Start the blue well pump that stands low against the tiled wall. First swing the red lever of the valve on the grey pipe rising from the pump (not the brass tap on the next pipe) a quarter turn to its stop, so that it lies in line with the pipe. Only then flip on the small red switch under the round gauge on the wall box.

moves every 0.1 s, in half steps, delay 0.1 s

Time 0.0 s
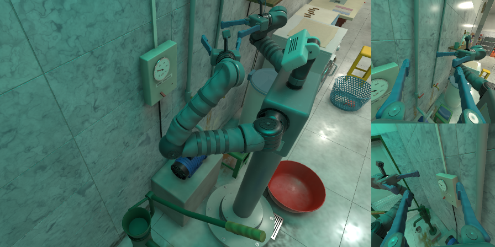C545 R551616512410507458459512590124e614668601 L539611480500507600600505499124e494674395

hold
L496508513
L490524531500500500490
L482546554496500504500
L476566573490498510488
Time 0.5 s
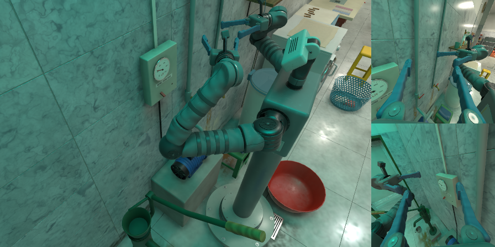C545 R551616512410507458459512590124e614668601 L537614484500508600600505499114e494677396

L473580584484496518500
L473592590474494525489
L478602589469494531500
L480608583466494534488e497478521
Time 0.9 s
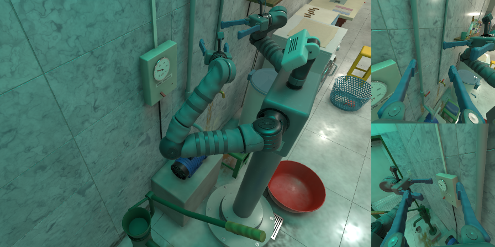C545 R551616512410507458459512590124e614668601 L533627497497517598599515500091e494680398

L484614578466494534500
L488618574466492534489
L493624570464492535500
L497626565464492535488
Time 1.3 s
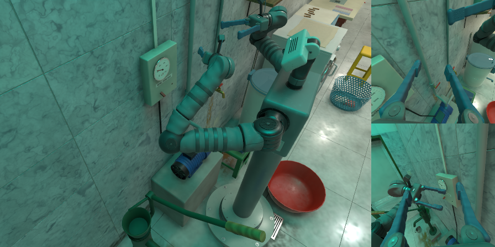C545 R551616512410507458459512590124e614668601 L531646510488535593594534499068e493676402

L498630561464494535500
L502630557464494535489
L506632552464494535500
L509632549466492534500e506450579
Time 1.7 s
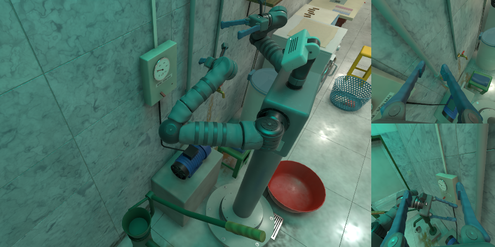C545 R551616512410507458459512590124e614668601 L531670522475551583584553493045e493669413

L512632546466492534500e513428583
L511632543466492534500e520408590
L513632542466494534500e535390604
L514634541467494532500e555380620
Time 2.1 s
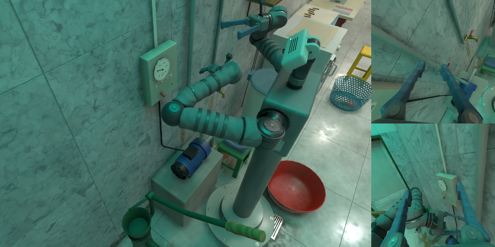C545 R551616512410507458459512590124e614668601 L533689529463558572574565486045e495660424

L513636539467494532500e573388636
L511634535467494532500e587414650
L511628535467494532500e599442652
L510618534470494529500e610456646
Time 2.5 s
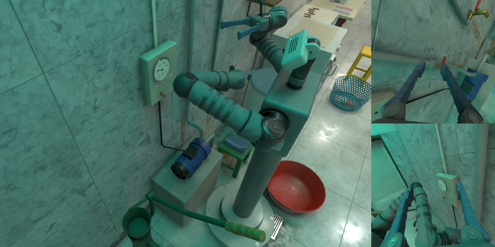C545 R551616512410507458459512590124e614668601 L535715536447562558560576473045e509640453

L508600532474494525500e611468628
L504580528478496521500e593486600
L504554520485498513500e560500564
L502530510
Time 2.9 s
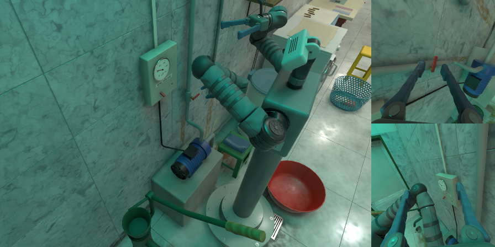C545 R551616512410507458459512590124e614668601 L536729541438561549550579465045e523636469

hold
L501502501499500499500
hold
hold
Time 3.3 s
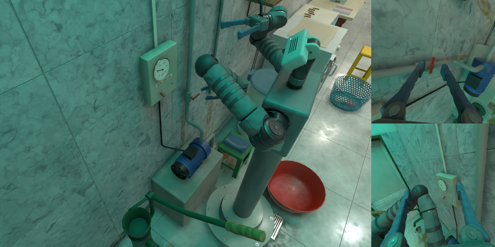C545 R551616512410507458459512590124e614668601 L536731542436561547549579464045e527637473

L485514510
L470528524
L454542534
L450546539
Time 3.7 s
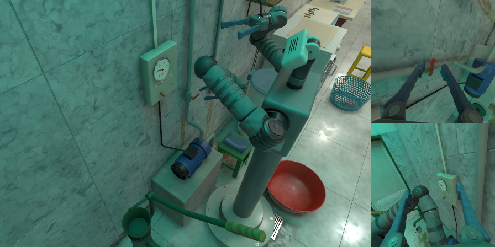C545 R551616512410507458459512590124e614668601 L534734544437562547550579463045e526639473

L456542536
L466534528
L479520516
hold
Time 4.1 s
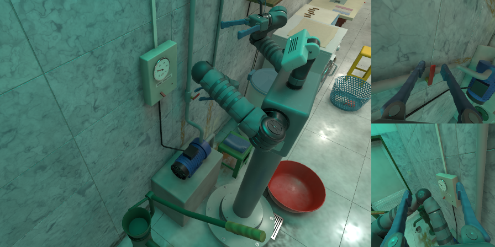C545 R551616512410507458459512590124e614668601 L526741550437562547550579463045e523647474

hold
L499500501500500500465
L500500500
hold
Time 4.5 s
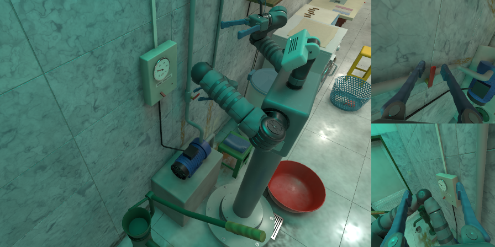C545 R551616512410507458459512590124e614668601 L526741551437562547550579463045e523647474

hold
hold
hold
hold
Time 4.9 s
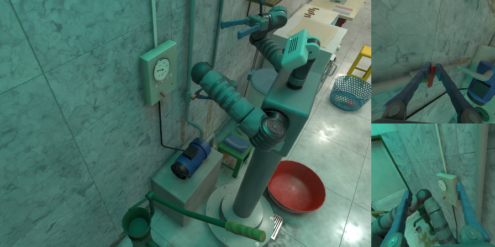C545 R551616512410507458459512590124e614668601 L526741550437562547550579463012e523647474

hold
L499488499508492494500
L499478499517484488500
L497468497525476482500
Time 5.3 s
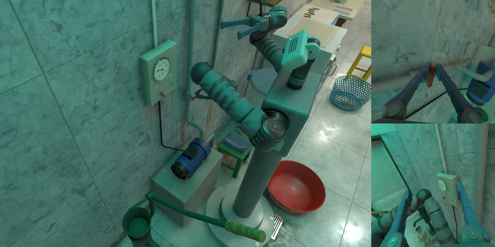C545 R551616512410507458459512590124e614668601 L526741550437562547552578466012e523647474

L496462493529472481500
L493460490532470478500e481492477
L492462488532468478500e488480481
L491466483532466478500e494474483
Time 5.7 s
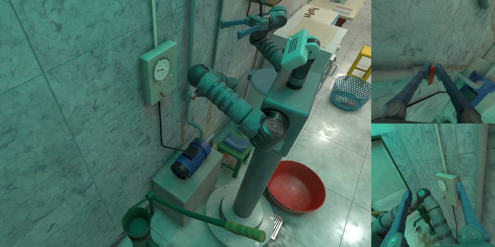C545 R551616512410507458459512590124e614668601 L525736550438562547566574490012e519648469

L489468482532466478500e498468485
L489470479532468478500e498470485
L488472478532468478500e499468483
L489476476530468479500e498472485
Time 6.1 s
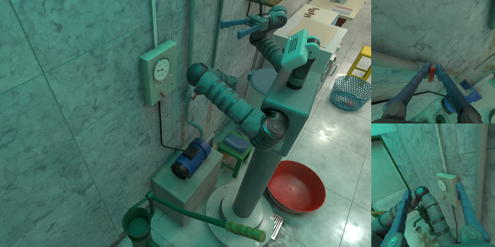C545 R551616512410507458459512590124e614668601 L524733549437562548575565513013e518645468

L488478475530466479500e500470486
L488480475529466478500e494480483
L489484473530466476500e494480483
L488484472530466476500e492482482
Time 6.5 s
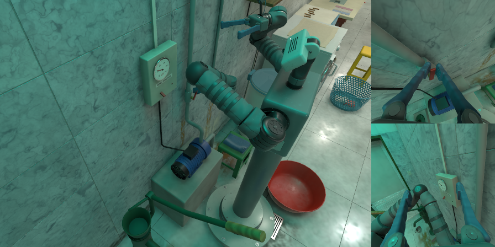C545 R551616512410507458459512590124e614668601 L521730546437562548578548540013e517641464

L489486471530466476500e491486481
L488488469529466478500e494484483
L489490468529466478500e492488482
L489492468529466478500e488496481
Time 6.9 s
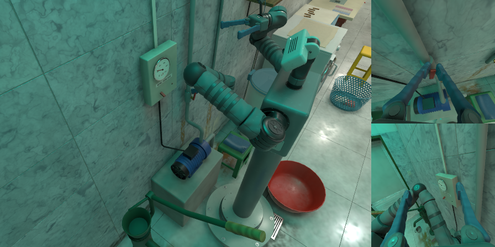C545 R551616512410507458459512590124e614668601 L520729544438561548575530559015e515640462

L488494466529464478500e487496479
L488496466530466476500e489494482
L488498466527466476500e488498481
L489500471518476484500
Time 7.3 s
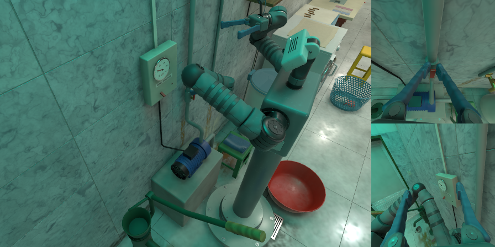C545 R551616512410507458459512590124e614668601 L518728541437561549564505576016e513641458

L491500472
L489498473500492497500
hold
hold
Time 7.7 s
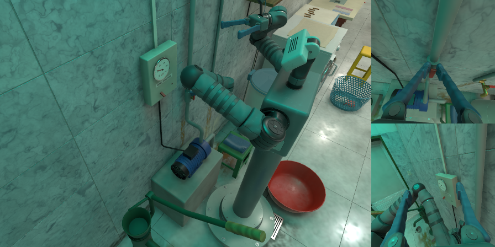C545 R551616513410507458459512590124e614668601 L518728541438561549561499579016e512641458

hold
L497498483497496500513
L503498491496496502521
L504498493
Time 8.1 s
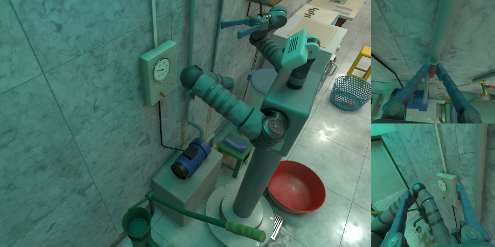C545 R551616512410507458459512590124e614668601 L518728541437561548560499580016e512642458

hold
hold
L501500499
hold
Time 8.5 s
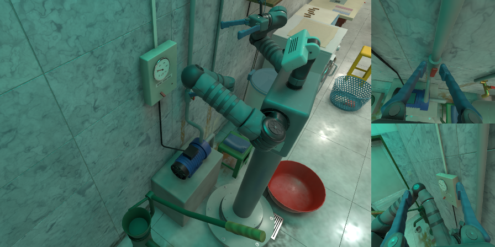C545 R551616512410507458459512590124e614668601 L518728540436561547559500581037e513641458

R500500500 L501498499
L510486490e510474498
L516472477e520450494
L515450454e515430473
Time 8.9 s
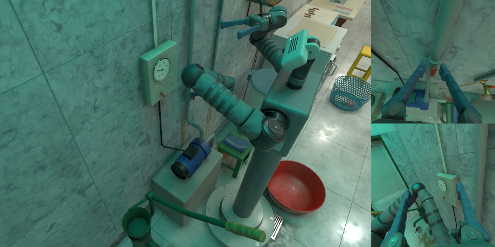C545 R551616512410507458459512590124e614668601 L519726538436561547559500580037e514638458

L506434435e502428445
L487420420e487428411
L473414412e480432386
L457412411e477440366
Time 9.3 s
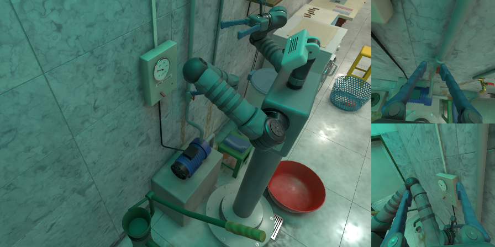C545 R551616512410507458459512590124e614668601 L519716528437561547560500580037e514628451

L449414408499500499497e478450354
L442418410e482460344
L437422409e489470336
L435426409e496482335
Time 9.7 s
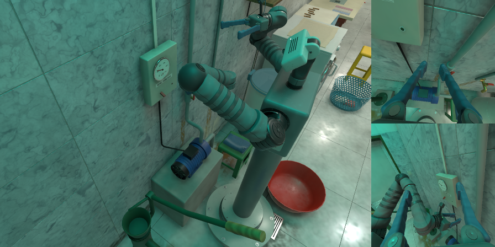C545 R551616512410507458459512590124e614668601 L511702513437562547560500580034e510619427

L433428405499498499500e504494331
L436432402e512506331
L437436400e520516332
L441446402e526526343
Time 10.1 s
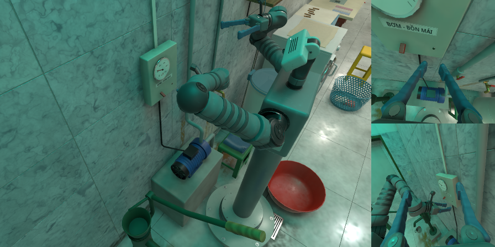C545 R551616512410507458459512590124e614668601 L500689497437563546559500580034e510618399

L446454408e529532360
L455468422e527534389
L465480440
L477490463
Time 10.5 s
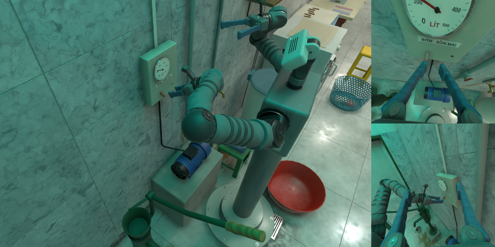C545 R551616512410507458459512590124e614668601 L491682482437563546560500580034e515623374

hold
hold
hold
L486514509
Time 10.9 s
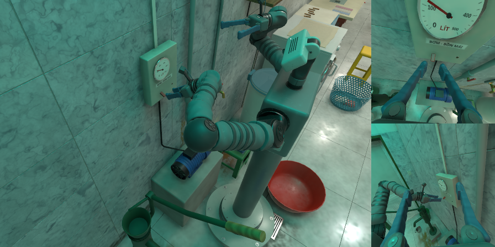C545 R551616512410507458459512590124e614668601 L489681479437563546559500581034e516626368

L472526518
L460540528
L454542531
L461538527
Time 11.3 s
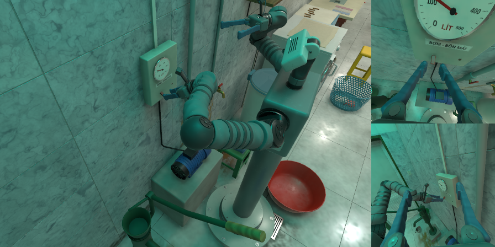C545 R551616512410507458459512590124e614668601 L484687483437563546559500581034e513628372

L468530522
L482518513e492504514
hold
hold
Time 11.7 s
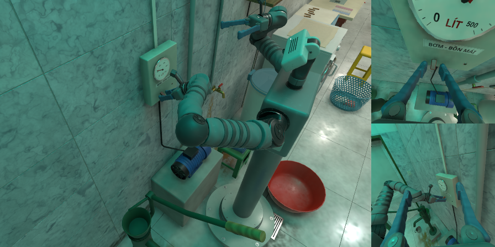C545 R551616512410507458459512590124e614668601 L480691485437563546559500581034e510629375

L500500500500500500467
hold
hold
hold
hold
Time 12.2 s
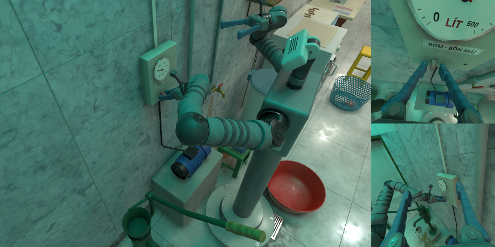C545 R551616512410507458459512590124e614668601 L479691485437563546559500581016e510629375

hold
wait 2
L503490500
L504480498
L504470498
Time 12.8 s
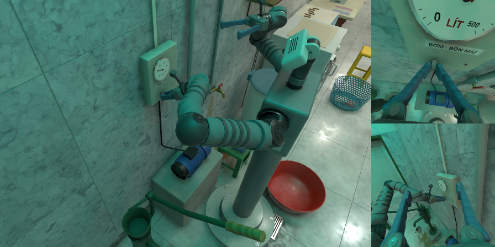C545 R551616512410507458459512590124e614668601 L479691485437563546559500581013e510629375

L503460500
L501456501
L499460504
L497474503
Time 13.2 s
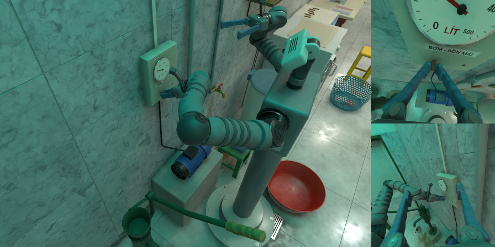C545 R551616512410507458459512590124e614668601 L480686485438564545559501581014e512627374

hold
hold
hold
L501488501501500501520
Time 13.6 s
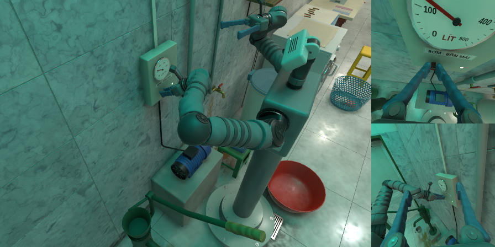C545 R551616512410507458459512590124e614668601 L479685485438564545559500581013e512627374

hold
hold
hold
hold
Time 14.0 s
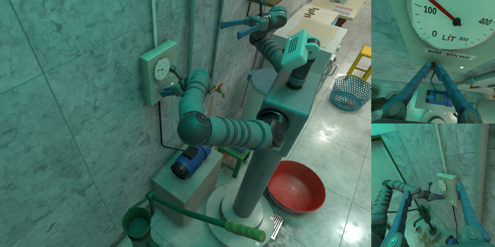C545 R551616512410507458459512590124e614668601 L479685485438564545559500581013e512627374

L503504497500500500500
hold
L507498493
L516486482500500500521
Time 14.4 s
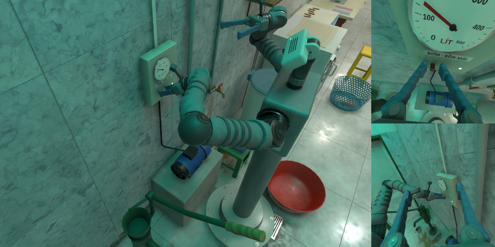C545 R551616512410507458459512590124e614668601 L479683486437563546559500581033e512627374

L527470465e526492461
L535460445500500500536e537498439
L533456424e542516416
L525458409499500499540e539550402
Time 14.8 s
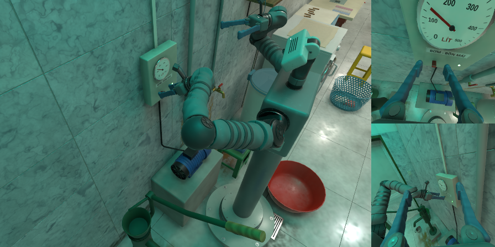C545 R551616512410507458459512590124e614668601 L484679479437562546559500581083e517627365

L516464403e537572398
L508472406499500499524e532586407
L501482416e530582421
L498488429
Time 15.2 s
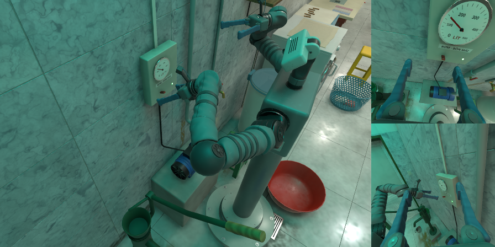C545 R551616512410507458459512590124e614668601 L487673466437563546560500580124e522636352

L495492452
L496496475
hold
hold
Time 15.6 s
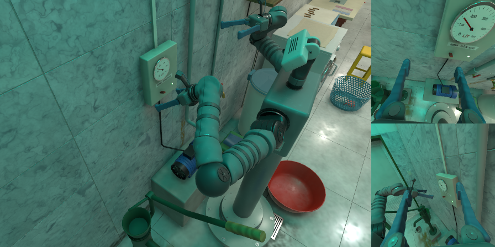C545 R551616512410507458459512590124e614668601 L486671456438563546560500580124e526646344

hold
L500500500
hold
hold
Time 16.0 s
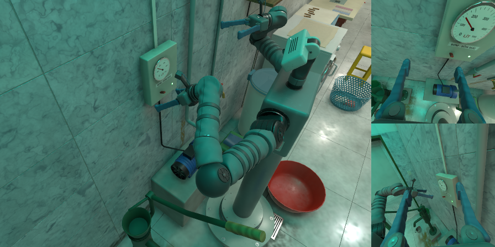C545 R551616512410507458459512590124e614668601 L486671456437563546559500581124e526646344

hold
hold
hold
hold
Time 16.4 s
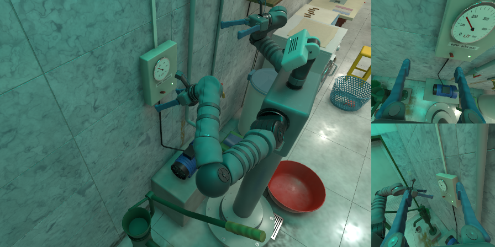C545 R551616512410507458459512590124e614668601 L486671456437563546559500581124e526645344

hold
hold
hold
hold
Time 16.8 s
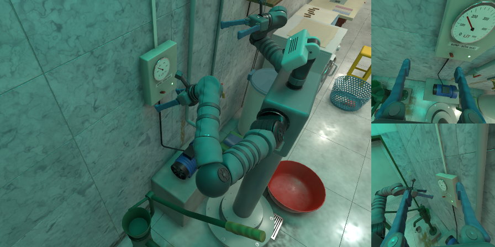C545 R551616512410507458459512590124e614668601 L486671456437563546559500581124e526645344

hold
hold
hold
hold
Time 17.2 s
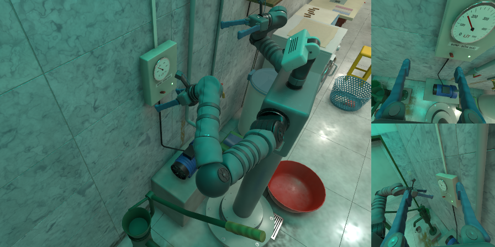C545 R551616512410507458459512590124e614668601 L486671456437563546559500581124e526645344

hold
hold
hold
hold
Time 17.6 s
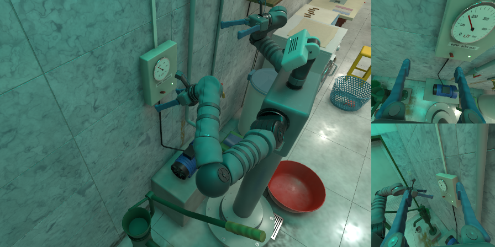C545 R551616512410507458459512590124e614668601 L486671456437563546559500581124e526645344

hold
hold
hold
hold
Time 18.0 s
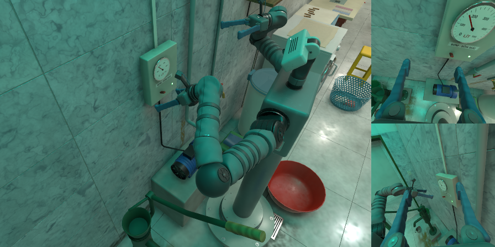C545 R551616512410507458459512590124e614668601 L486671456437563546559500581124e526645344

hold
hold
hold
hold
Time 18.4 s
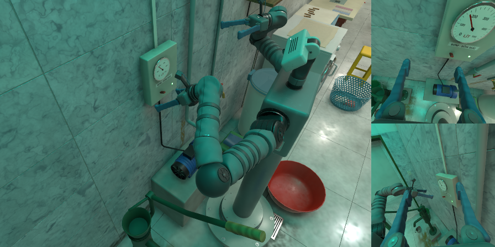C545 R551616512410507458459512590124e614668601 L486671456437563546559500581124e526645344

done
